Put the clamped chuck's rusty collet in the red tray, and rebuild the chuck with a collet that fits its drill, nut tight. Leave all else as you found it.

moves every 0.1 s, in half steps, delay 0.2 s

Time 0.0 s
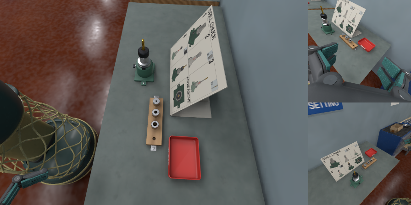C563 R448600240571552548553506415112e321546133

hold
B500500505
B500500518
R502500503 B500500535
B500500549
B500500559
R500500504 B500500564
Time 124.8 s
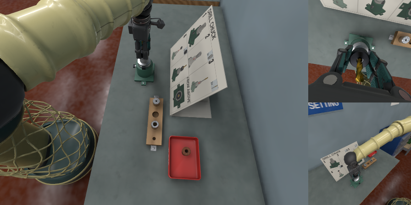C563 R490628378500600501464501407047e446532274

R497506499498610501500
R497506499498602501500
R497506499498564501500
R497506499497522499500
hold
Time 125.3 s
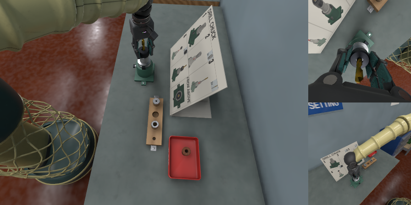C563 R491628378500600501402500478047e440523281

hold
R500500500500500500500
hold
hold
hold
R500500500500500500500
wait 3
R500500500500500500513
hold
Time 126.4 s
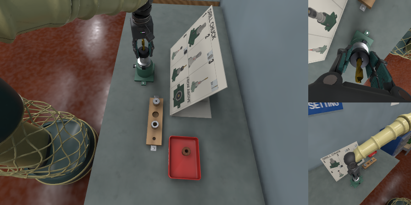C563 R491628378500600500401500483047e439522281

hold
hold
hold
R498500501500470500500e518522483
R498502501500426500500
R501504497500400500500
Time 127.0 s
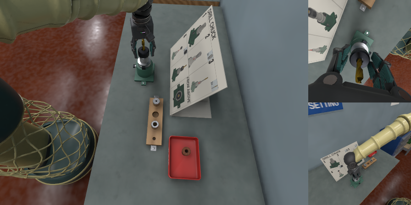C563 R491628378500600500402500480060e441524280

R500502500500394500500
R498500501498394501500
R500500500498394501500
R500500500500392500500
R500500500500392500500
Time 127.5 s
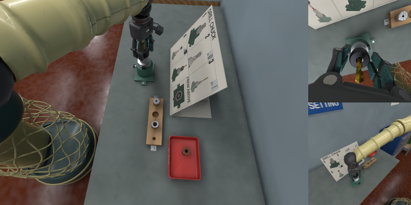C563 R490629378500600500458500409060e448535272

R500498500500394500500
R499500503500396500500
R498502501498392501500
R500500500498392501500
R500500500501394502500
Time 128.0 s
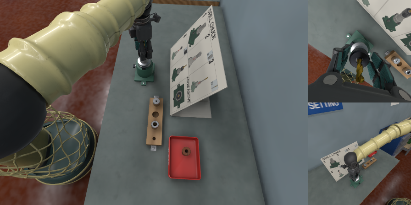C563 R490629378500600500563500422060e453545268

R500498500500394500500
R500500500500394500500
R500500500498394501500
R500500500498396501500
R500500500500396500500
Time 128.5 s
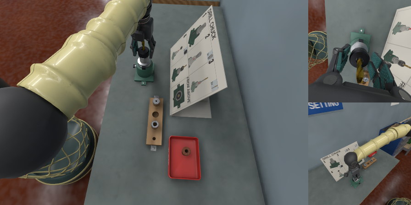C563 R490629378500600500600500501060e456553265

R500500500500398500500
R498500501500398500500
R498500501498398501500
R500500500498400501500
R500500500500400500500
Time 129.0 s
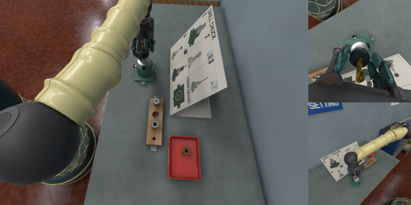C563 R490629377500600500555500583060e458560263

R500500500500398500500
R498500501500412500500
R499500503500450500500
hold
hold
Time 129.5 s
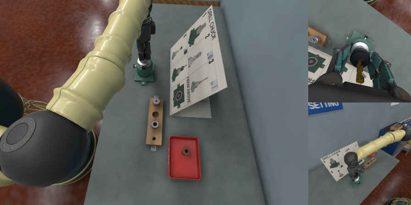C563 R490629378500600500472500596060e459564263

R499500498500502500460
R500500500500500500460
R500500500500500500460
R500500500500500500490
R500500500499514498490
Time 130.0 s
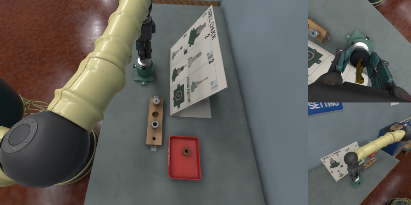C563 R490629378500600500469500595048e459564263

R500500500499550498490
R500500500500584500500e498490504
R500500500500600500500
R500500500500600500500
R500500500500600500500
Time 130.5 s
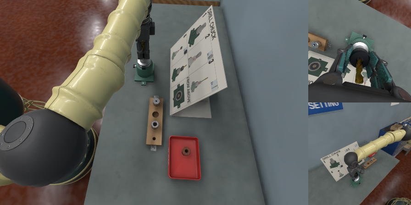C563 R490629378500600500522500597048e458562263

R500500500500600500500
R500500500500600500500
R500500500500602500500
R500500500500600500500
R500500500499600498500
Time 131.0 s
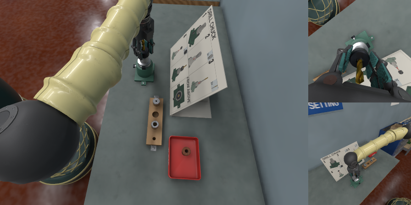C563 R490629378500600500592500538048e457556265

R500500500499600498500
R500500500499600498500
R500500500499600498500
R500502500499600498500
R500502500499600498500
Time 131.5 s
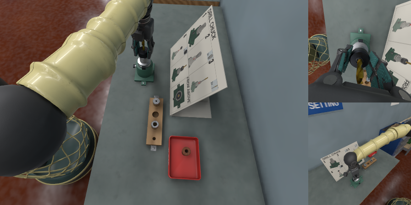C563 R490629378499600500585501448048e454548267

R500502500499600498500
R500502500499600498500
R500502500499592498500
R500502500499570498500
R500502500499552498500
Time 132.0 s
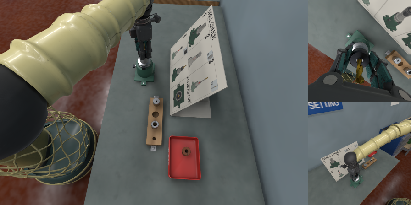C563 R490629378499600501518501402048e450540269

R500502500499546498500
R500502500499544498500
R500502500497544499500
R500502500498544501500
R500502500498546501500
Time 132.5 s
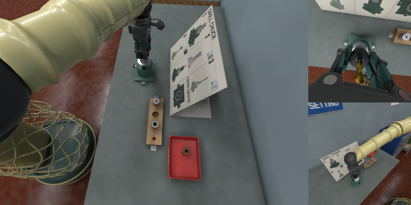C563 R490629378500600501470501405048e448535272

R500502500499544498500
R500502500499534498500
R500502500500524500500
R502502499498520501500
R502502499500518500500
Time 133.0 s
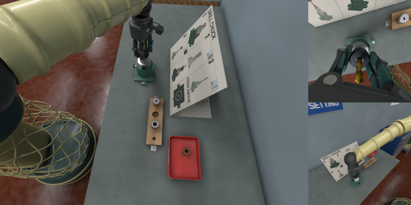C563 R490629378500600500440500420048e446532274

R499502498500516500500
R500502500500514500500
R500502500500510500500
hold
hold
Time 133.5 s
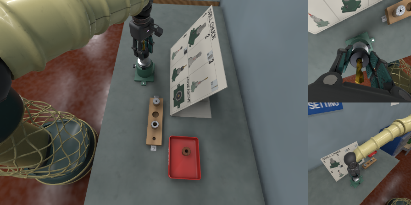C563 R491629378500600500431500427047e446531275

R500502500500502500537
hold
hold
hold
hold
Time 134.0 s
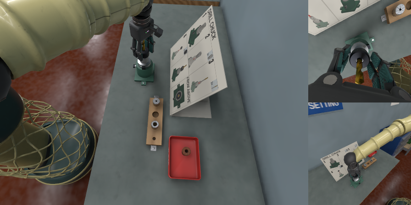C563 R491629378500600500430500428080e446531275

hold
R500492500
R500470500502500496500
R498444501506500490500
R497422499509500488500
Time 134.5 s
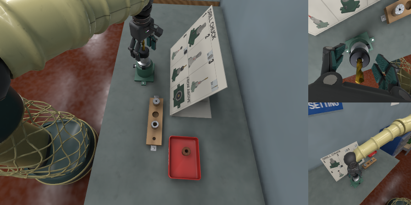C563 R491625378502600502430502429085e445530274

R496410498512500484500
R492414493514500480500
R484424488517500477500
R479436487519500473500
R477446483519500473500
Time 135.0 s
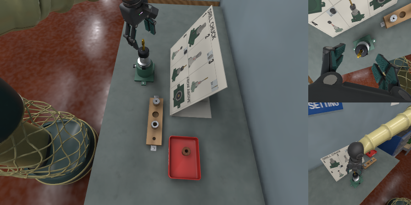C563 R488603376520597514432524430084e436515263

R477454483520500475500
R479460484518500476500
R483470487514500480500
R486478492511500487500
hold
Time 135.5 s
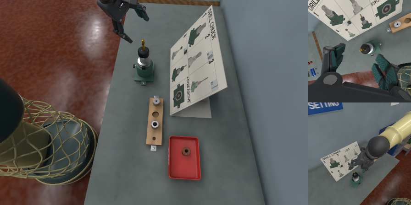C563 R483593372539587528440548436084e423501251

hold
hold
hold
hold
hold
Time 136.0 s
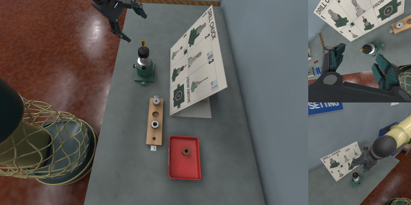C563 R482592372541586530441551437085e421499249

hold
hold
hold
hold
hold
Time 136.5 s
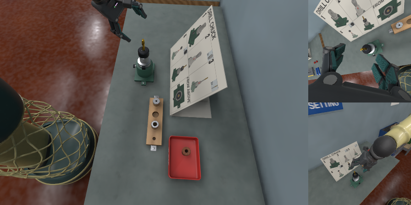C563 R482592372541586530441551437085e421499249

hold
hold
hold
hold
hold
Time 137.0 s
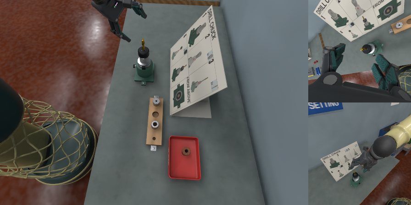C563 R482592372541586530441551437084e421499249

done
